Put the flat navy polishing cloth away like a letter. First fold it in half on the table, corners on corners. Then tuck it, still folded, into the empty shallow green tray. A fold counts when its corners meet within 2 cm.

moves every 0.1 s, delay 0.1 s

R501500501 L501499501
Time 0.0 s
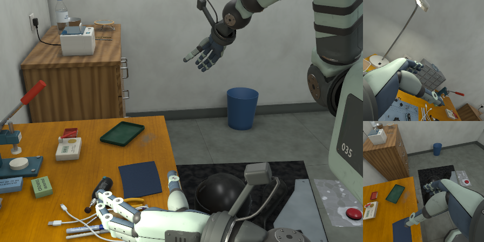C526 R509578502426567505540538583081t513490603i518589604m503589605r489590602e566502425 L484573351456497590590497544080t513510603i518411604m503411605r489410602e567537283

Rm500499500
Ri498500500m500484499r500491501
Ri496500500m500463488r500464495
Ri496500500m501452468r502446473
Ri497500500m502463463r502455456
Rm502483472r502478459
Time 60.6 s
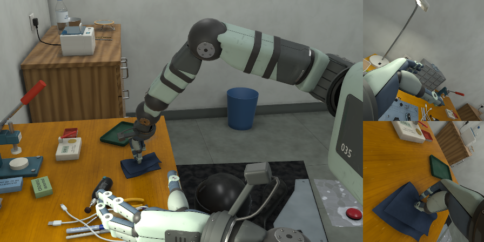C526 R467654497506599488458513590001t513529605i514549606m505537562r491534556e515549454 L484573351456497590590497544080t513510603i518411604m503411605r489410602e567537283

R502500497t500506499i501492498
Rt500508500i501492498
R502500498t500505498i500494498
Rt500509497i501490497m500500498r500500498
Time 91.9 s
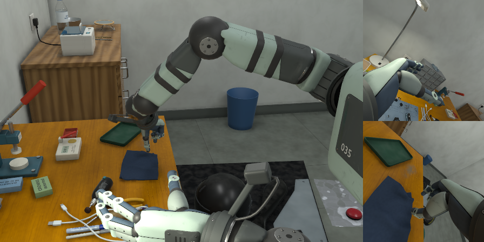C526 R479642501501600505538495592026t512513604i513565605m505537562r491534555e515548450 L484573351456497590590497544080t513510603i518411604m503411605r489410602e567537283

R512500523497518501500
R511500522497517501500
R509500517498513500500
R506500511499508500500
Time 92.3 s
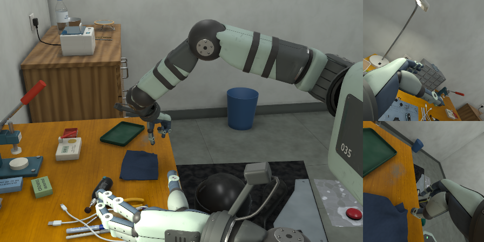C526 R483642511500600501561499579026t512513604i513565605m505537562r491534555e515551459 L484573351456497590590497544080t513510603i518411604m503411605r489410602e567537283

R503499505500504500500
hold
hold
hold
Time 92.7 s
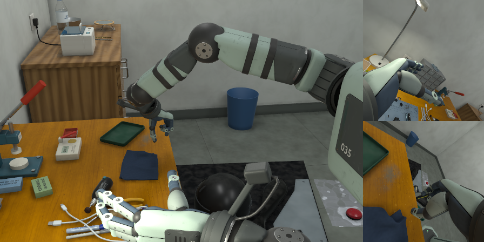C526 R484642514500600500568500574026t512513604i513565605m505537562r491534555e515553462 L484573351456497590590497544080t513510603i518411604m503411605r489410602e567537283

hold
hold
R501499499
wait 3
R498501497
R495504493500501501500
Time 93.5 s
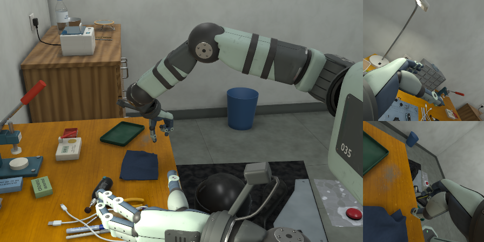C526 R484642513500600500567500574026t512513604i513565605m505537562r491534555e515553462 L484573351456497590590497544080t513510603i518411604m503411605r489410602e567537283

R491506489
R487507487500501500500
R486508486499501500500
R486509486499501501500
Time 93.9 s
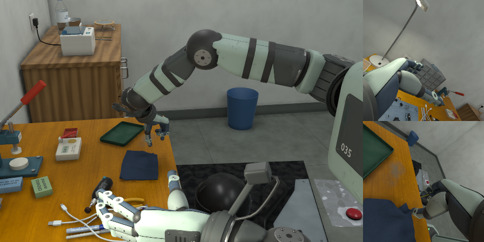C526 R480645509500600500568500573026t512513604i513565605m505537562r491534555e514558459 L484573351456497590590497544080t513510603i518411604m503411605r489410602e567537283

R487509487
R489509489500501500500
R493509493500501500500
R498509497
